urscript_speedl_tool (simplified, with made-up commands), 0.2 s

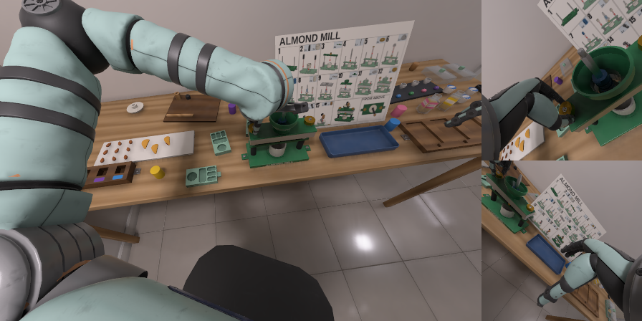R 381 228 168, 0 100 0, -11 0 99, 81, tips 13 -10 103, 20 88 104, 5 89 105. L 17 327 325, 0 100 0, 22 0 -98, 12, tips 12 -21 104, 13 -55 105, 6 -36 55. Base. Head 17 46. Camera 469, -5 84 55, 100 6 0

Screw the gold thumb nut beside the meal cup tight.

right: speedl(in_tool([0.000, 0.000, 0.000, 0.00, 0.00, 0.00]), a=5)
right: rq_move(0)
right: set_thumb([0.000, 0.000, 0.000])
right: set_index([0.000, 0.000, 0.000])
right: set_middle([0.000, 0.000, 0.000])
left: speedl(in_tool([0.001, 0.002, -0.001, 0.00, -0.01, 0.79]), a=5)
left: rq_move(255)
left: set_thumb([0.000, 0.000, 0.000])
left: set_index([0.000, 0.000, 0.000])
left: set_middle([0.000, 0.000, -0.007])
set_base([0.000, 0.000, 0.00])
set_head([0.00, 0.00])
